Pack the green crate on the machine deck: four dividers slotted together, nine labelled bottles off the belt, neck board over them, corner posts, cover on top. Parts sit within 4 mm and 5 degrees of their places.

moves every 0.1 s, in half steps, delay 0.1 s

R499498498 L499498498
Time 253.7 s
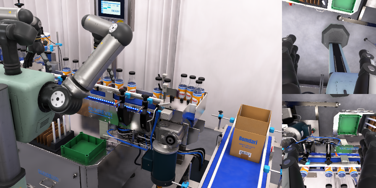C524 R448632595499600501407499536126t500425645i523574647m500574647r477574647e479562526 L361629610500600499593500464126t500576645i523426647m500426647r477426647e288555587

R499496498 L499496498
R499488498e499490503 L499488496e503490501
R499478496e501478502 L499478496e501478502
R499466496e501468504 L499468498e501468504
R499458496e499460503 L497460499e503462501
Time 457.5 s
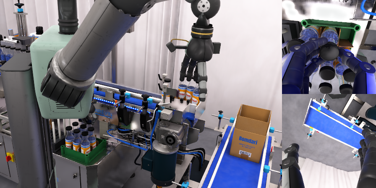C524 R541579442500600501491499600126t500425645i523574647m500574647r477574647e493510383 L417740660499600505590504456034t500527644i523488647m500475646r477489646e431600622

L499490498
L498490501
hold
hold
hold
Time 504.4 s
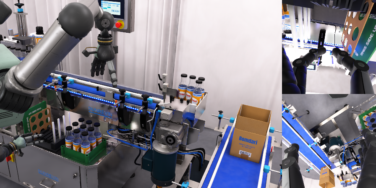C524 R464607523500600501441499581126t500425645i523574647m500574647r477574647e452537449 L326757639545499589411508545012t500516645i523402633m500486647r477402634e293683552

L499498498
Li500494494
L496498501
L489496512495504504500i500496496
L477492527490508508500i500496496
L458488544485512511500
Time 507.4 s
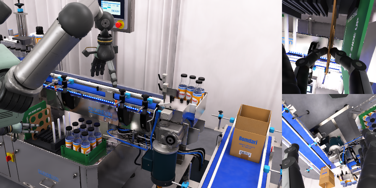C524 R464607523500600501441499581126t500425645i523574647m500574647r477574647e452537449 L314753664556527578418507557001t500511645i523402633m500492647r477402633e268665574

Lt500495498i500496496m500509496r500496496
Lt500487493i500498499m500522487r500498499
Lt500479488i500502501m500532478r500502501
Lt500478487i500505503m500532478r500505503
Lt500478487i500506505m500533477r500506505
Li500507504m500533478r500507504
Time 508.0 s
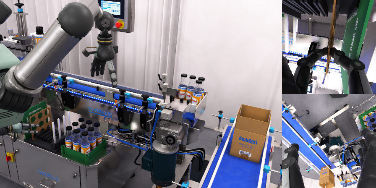C524 R464607523500600501441499581126t500425645i523574647m500574647r477574647e452537449 L314753664556527578418507557000t500508644i523405635m500494646r477405635e268665574

L499486498i500507504r500507504
L497468499i500507504r500507504
L497444499t500479488i500507504r500507504
L499422496i500507504r500507504
L500412494497500491500i500507504r500507504
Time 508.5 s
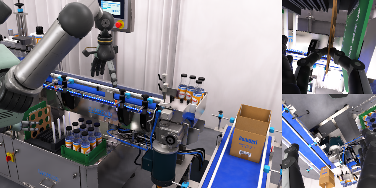C524 R464607523500600501441499581126t500425645i523574647m500574647r477574647e452537449 L314747664556527578418507557000t500508644i523415641m500494646r477415641e263659574

L503414489491500480500
L504424486487500473500
L506440485485500467500
L510460484484500465500
L511472484484502465500
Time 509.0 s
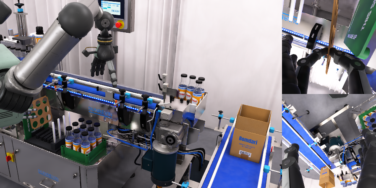C524 R464607523500600501441499581126t500425645i523574647m500574647r477574647e452537449 L315726662560524576421528554000t500508644i523421645m500494646r477421645e251643575

L512480485486502465500
L513484487486500465500
L513486487484500465500
L515490487484502465500
L515494487484502465500e512524485
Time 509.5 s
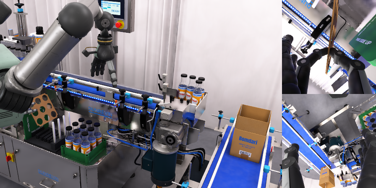C524 R464607523500600501441499581126t500425645i523574647m500574647r477574647e452537449 L319721658567514573436560548000t500508644i523421645m500494646r477421645e252646569

L516494486484502465500
L516494486485502467500
L516494486485502467500
L520496485484500465500
L522496484484500465500
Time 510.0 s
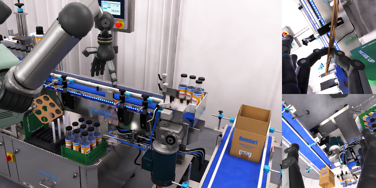C524 R464607523500600501441499581126t500425645i523574647m500574647r477574647e452537449 L323719655571502570460583538000t500508644i523422645m500494646r477422645e255653564

L525496481484502465500
L531496479485502467500
L546500474485500469500
L566502463486500471500
L582504456490500476500
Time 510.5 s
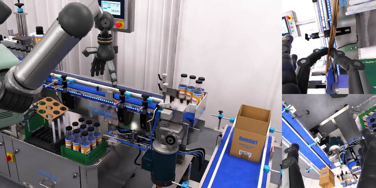C524 R464607523500600501441499581126t500425645i523574647m500574647r477574647e452537449 L332719650570490571489596525000t500508644i523422645m500494646r477422645e262662556

L591504451492500484500
L597506449494500487500
L597508449494500489500
L597508451494502489500
L596510451495502491500
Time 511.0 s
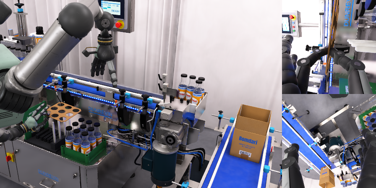C524 R464607523500600501441499581126t500425645i523574647m500574647r477574647e452537449 L357721638567484572506598517000t500508644i523422645m500494646r477422645e274672549

L596518458497500492500
L596530464498500494500
L587540475499500496500
L573548486
L549546494
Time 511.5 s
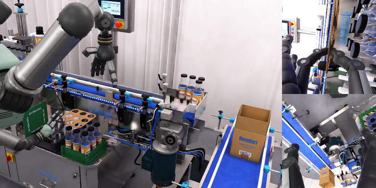C524 R464607523500600501441499581126t500425645i523574647m500574647r477574647e452537449 L383728628566481573512598514000t500508644i523422645m500494646r477422645e293682546

L522536501
L506522504
L499508503
hold
L497500499
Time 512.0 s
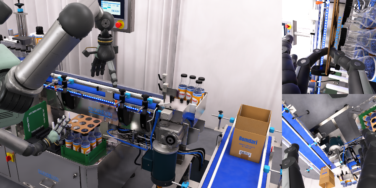C524 R464607523500600501441499581126t500425645i523574647m500574647r477574647e452537449 L391736628566481573513598514000t500508644i523422645m500494646r477422645e304686547

hold
L500502500498500501500
L498508501
L499512503
L499512503498500501500
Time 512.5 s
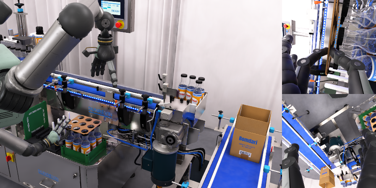C524 R464607523500600501441499581126t500425645i523574647m500574647r477574647e452537449 L390738628566482573512598513000t500508644i523422645m500494646r477422645e304686547

L499508503
hold
L500498500
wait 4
L500502500
L500506500
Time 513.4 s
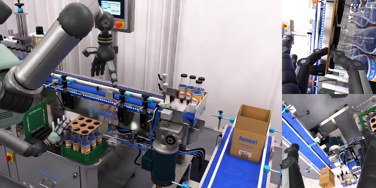C524 R464607523500600501441499581126t500425645i523574647m500574647r477574647e452537449 L391740628566483573512599512000t500508644i523422645m500494646r477422645e305686548

L500508500
L497510499
L497508499
hold
hold
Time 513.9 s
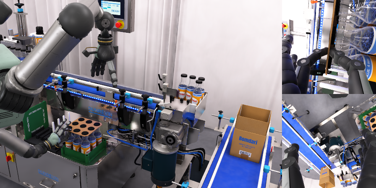C524 R464607523500600501441499581126t500425645i523574647m500574647r477574647e452537449 L391742628566483573512599512000t500508644i523422645m500494646r477422645e308687548

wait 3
L498498501i500501500m500534477r500501500
hold
hold
L497500499
L498508501502500499500
L498518501
L500530500
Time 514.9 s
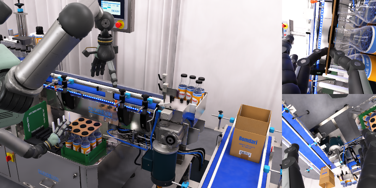C524 R464607523500600501441499581126t500425645i523574647m500574647r477574647e452537449 L390743629566482573512598513000t500508644i523423645m500494646r477423645e309687549

L499538498
L500542500
L500542500498500501500
L500532500497500503500
L498520501495500504500
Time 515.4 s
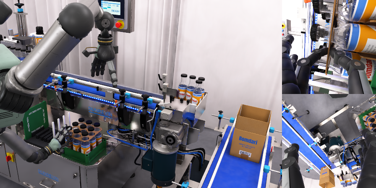C524 R464607523500600501441499581126t500425645i523574647m500574647r477574647e452537449 L391753629566482573512598513000t500508644i523423645m500494646r477423645e321689552

L497510499495500504500
hold
hold
hold
Lt500484492m500527484
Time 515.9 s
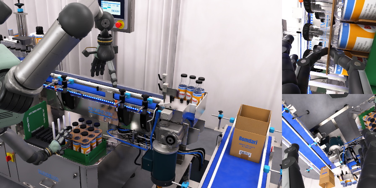C524 R464607523500600501441499581126t500425645i523574647m500574647r477574647e452537449 L391756628567486573509599510000t500508644i523423645m500494646r477423645e322689553

Lt500494498m500510496
Lt500501500m500500501
Lm500499500
Lt500501499
Lm500500499
Lt500503500m500498499
Lt500508500i500492496m500493499r500492496
Lt500512500i500486492m500488499r500486492
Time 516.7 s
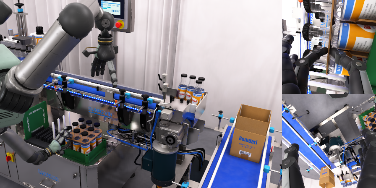C524 R464607523500600501441499581126t500425645i523574647m500574647r477574647e452537449 L391756629567486573509599510002t500511644i523423645m500491647r477423645e322689553

Li500486492m500490500r500486492
Lt500510501i500487491r500487491
Lt500507501i500489493r500489493
L497498497t500506501i500492494r500492494
L491498484i500494495r500494495
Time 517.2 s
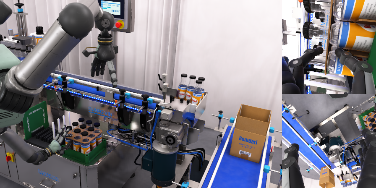C524 R464607523500600501441499581126t500425645i523574647m500574647r477574647e452537449 L391756629567486573509599510025t500523644i523404634m500480646r477404634e322689553

L486498471
L482490460499496509500t500500501i500498498r500498498
L484482457496492520500t500496500
L491474465492490528500e419482466
L501470478491488530500i500495495r500495495e430482479
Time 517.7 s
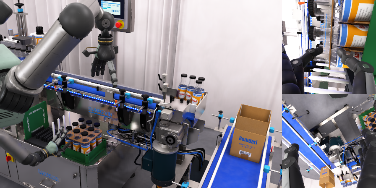C524 R464607523500600501441499581126t500425645i523574647m500574647r477574647e452537449 L387755621565493576501600508028t500525645i523403634m500480646r477403634e311687545

L505470484489486531500e445484480
L506470485490486533500
L506468487490488533500
L506468492490488533500
L507468496490488533500
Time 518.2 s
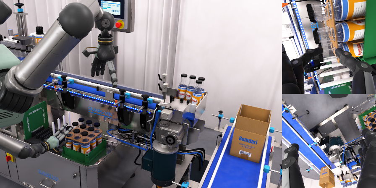C524 R464607523500600501441499581126t500425645i523574647m500574647r477574647e452537449 L389747617554519582471596497025t500522645i523402634m500480646r477402634e297683539

L506468500488490534500
L504468507486492534500
L504468513485492532500
L502466527485494532500
L502466539481498532500
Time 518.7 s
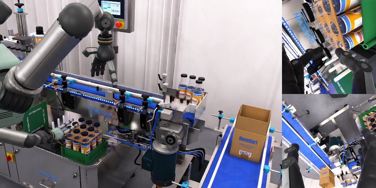C524 R464607523500600501441499581126t500425645i523574647m500574647r477574647e452537449 L390739617536544582443580482025t500522645i523402634m500480646r477402634e298682536

L499466555478500528500
L497466568475504527500
L495466580473506526500
L494468582473508526500
L494468584472508524500
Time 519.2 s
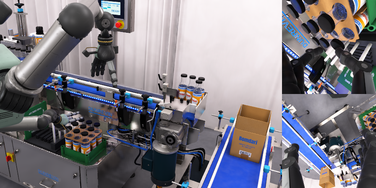C524 R464607523500600501441499581126t500425645i523574647m500574647r477574647e452537449 L390731633522568570424557469025t500522645i523402634m500480646r477402634e307686546

L490472585472508524500
L485476589471508520500
L480480593468510517500
L473486595466512513500
L465494598467512509500
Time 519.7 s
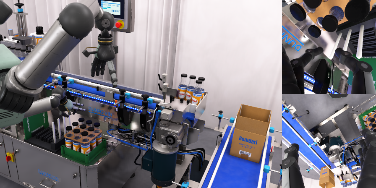C524 R464607523500600501441499581126t500425645i523574647m500574647r477574647e452537449 L386725657511588547412531464025t500522645i523402634m500480646r477402634e321687569

L464502588468510504500
L466504576472508503500
L474502555481506500500
L482500535489504499500
L490498514494502500500
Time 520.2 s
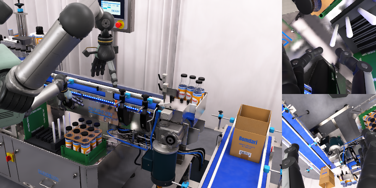C524 R464607523500600501441499581126t500425645i523574647m500574647r477574647e452537448 L378725679511597520408517466025t500522645i523402634m500480646r477402634e341681585

hold
L499498498
hold
L499500498
L499514498
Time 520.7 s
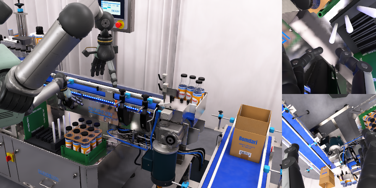C524 R464607523500600501441499581126t500425645i523574647m500574647r477574647e452537448 L377725681511598517407516466025t500522645i523402634m500480646r477402634e342680588

L501528497500498500500
L501536496
L501538496500498500500
L499532496
L499522498
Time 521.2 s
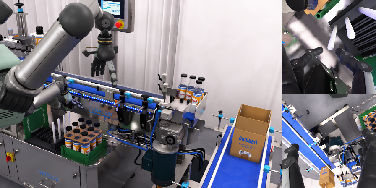C524 R464607523500600501441499581126t500425645i523574647m500574647r477574647e452537448 L377733680511598517408516465025t500522645i523402634m500480646r477402634e344680586

L500510500
L499502498
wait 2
Lt500498500m500501500
Lt500495500m500504500
Lt500495500
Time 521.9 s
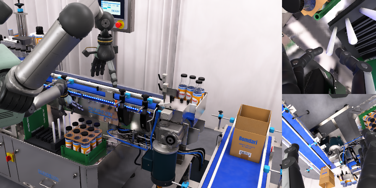C524 R464607523500600501441499581126t500425645i523574647m500574647r477574647e452537448 L377737680511598517408516465024t500521645i523402634m500480646r477402634e345680586

Lt500495500m500504500
Lt500495500m500504500
Lt500495500m500504500
Lt500495500m500504500
Lt500499500m500501500
Lt500492496i500497497m500514494r500497497
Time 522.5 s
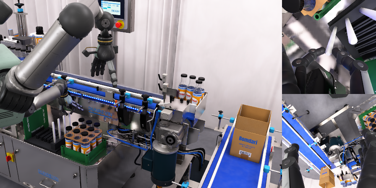C524 R464607523500600501441499581126t500425645i523574647m500574647r477574647e452537448 L377737680511598517408516465011t500514645i523402634m500485647r477402634e345680586

Lt500483491i500499500m500526486r500499500
Lt500477488i500503502m500534480r500503502
Li500505504m500532481r500505503
Li500507505m500533481r500507505
Li500507505r500507504
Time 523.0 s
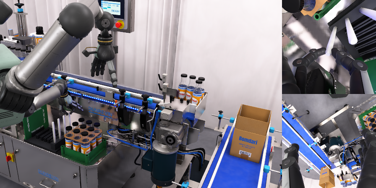C524 R464607523500600501441499581126t500425645i523574647m500574647r477574647e452537448 L377737680510598517408516465007t500512644i523405636m500488645r477406636e345680586

L499494498r500507504
L499480498i500504503r500507504
L497462499i500503502r500507504
L497442499i500502501r500507504
L499432498i500499499r500506503
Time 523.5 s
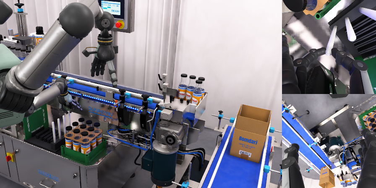C524 R464607523500600501441499581126t500425645i523574647m500574647r477574647e452537448 L377733681510598517408516465007t500512644i523412641m500488646r477416642e344680586

L499436498i500500499
L503452497500500500500i500502501
L523470499508508497500i500504502
L544480500515516495500i500506503
L563486494517522494500
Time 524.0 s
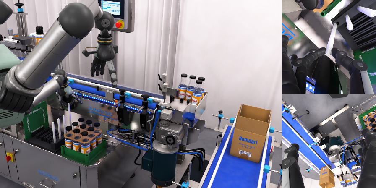C524 R464607523500600501441499581126t500425645i523574647m500574647r477574647e452537448 L379719681512598519407517467007t500512644i523415642m500488645r477422645e341680588

L573490491517528494500
L570494483513532496500i500503501r500501500
L566494476510534499500
L560494472507536502500
L558494470504536505500
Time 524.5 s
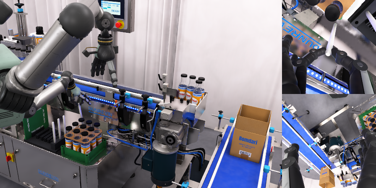C524 R464607523500600501441499581126t500425645i523574647m500574647r477574647e452537448 L398717678521594527403523496007t500512644i523421645m500488645r477423645e348680583

L557496468502536506500
L557496468501536504500
L557494468503536503500
L558494470504536505500
L557496468502536506500
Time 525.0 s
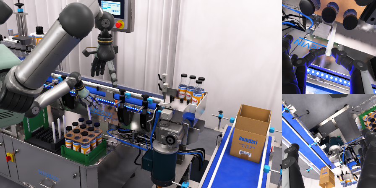C524 R464607523500600501441499581126t500425645i523574647m500574647r477574647e452537448 L414716670525594522406518530007t500512644i523422645m500488645r477423645e354679582

L555496469501536504500
L555496469503536503500
L558494470504536505500
L557494468502536506500
L555496469501536504500
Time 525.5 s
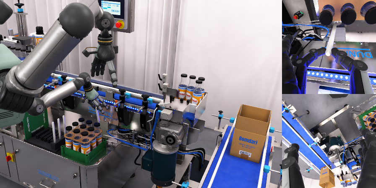C524 R464607523500600501441499581126t500425645i523574647m500574647r477574647e452537448 L431715662526595515421512560007t500512644i523422645m500488645r477423645e361676583

L554496472501536504500
L551496475499536504500
L541500484494534506500
L533506491489532510500
L524506496488528508500
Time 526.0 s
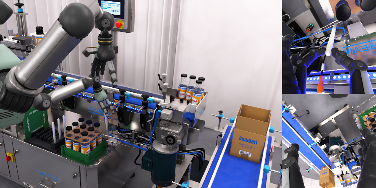C524 R464607523500600501441499581126t500425645i523574647m500574647r477574647e452537448 L445715655525597505445510583007t500512644i523422645m500488645r477423645e370669587

L516504499488522508500
L508502499491516505500
L504500499494510502500
L501500497496506501500
hold
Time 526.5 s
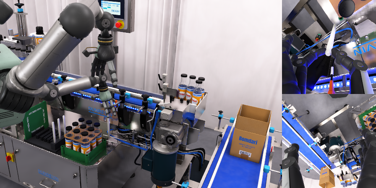C524 R464607523500600501441499581126t500425645i523574647m500574647r477574647e452537448 L450717654518598491462515591007t500512644i523422645m500488645r477423645e377659595

hold
hold
L491502499
L484508501
L478512505502500499500
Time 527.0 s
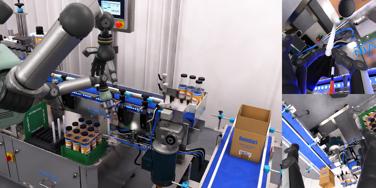C524 R464607523500600501441499581126t500425645i523574647m500574647r477574647e452537448 L450718654517598490463516591007t500512644i523422645m500488645r477423645e377658595

L477512506503500501500
L476512504e492510494
L478510505502500499500e494508494
L482510502
L486508503
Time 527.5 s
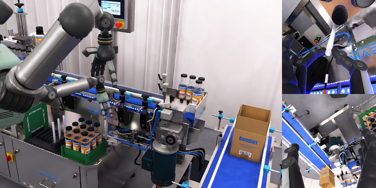C524 R464607523500600501441499581126t500425645i523574647m500574647r477574647e452537448 L444722656517598491463515592007t500512644i523422645m500488645r477423645e374662593

L490512501
L494516500501500502500
L496518499
L497516499
hold
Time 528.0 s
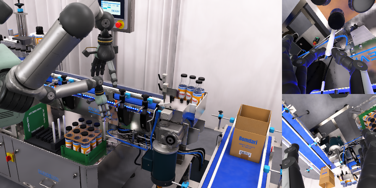C524 R464607523500600501441499581126t500425645i523574647m500574647r477574647e452537448 L442726656516598492462514592007t500512644i523422645m500488645r477423645e373663594

L497502499
L497498499
hold
hold
hold
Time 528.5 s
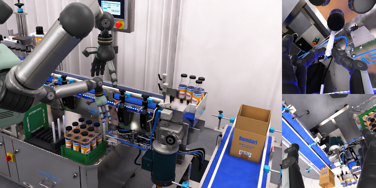C524 R464607523500600501441499581126t500425645i523574647m500574647r477574647e452537448 L442727657516598492462514592007t500512644i523422645m500488645r477423645e372663594

L499514498
L499530498
L497538499
L497540499
L497534499
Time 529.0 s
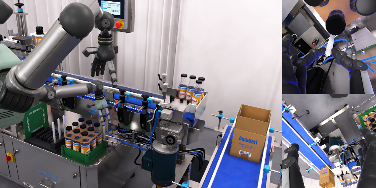C524 R464607523500600501441499581126t500425645i523574647m500574647r477574647e452537448 L442734656516598492462514592007t500512644i523422645m500488645r477423645e372662595

L497520499
L497508499
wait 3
Lt500489495m500518492
Lt500501500m500501500
Lm500499500
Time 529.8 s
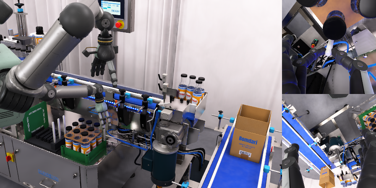C524 R464607523500600501441499581126t500425645i523574647m500574647r477574647e452537448 L442739657516598492462514592009t500514644i523422645m500487646r477423645e373661597

hold
Lt500500499
Lt500501500i500498499m500500499r500498499
Lt500506500i500497499m500496500r500497499
Lt500507500i500488494m500494500r500486493
Li500484490r500483491
Li500485491m500498500r500484490
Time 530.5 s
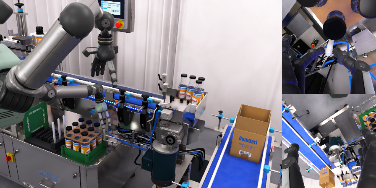C524 R464607523500600501441499581126t500425645i523574647m500574647r477574647e452537448 L442739656516598492462514592019t500519644i523417643m500482646r477418643e372661597

L497488499i500487491m500499501r500490492
L497472499i500492494
L491452499499496498500i500496496r500496497
L479434501499488498500i500498498r500497497
L460440505500480500500i500497497
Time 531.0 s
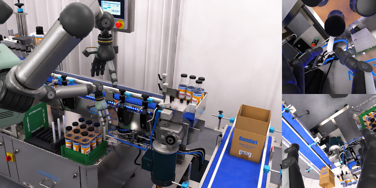C524 R464607523500600501441499581126t500425645i523574647m500574647r477574647e452537448 L442733657517598492461514591025t500522644i523400631m500479647r477404635e372663595

L442468509500472500500r500496497
L432492510500466500500t500500501r500496497
L432498510499464498500
L432500512497464499500r500496497
L430500511498464501500r500496496
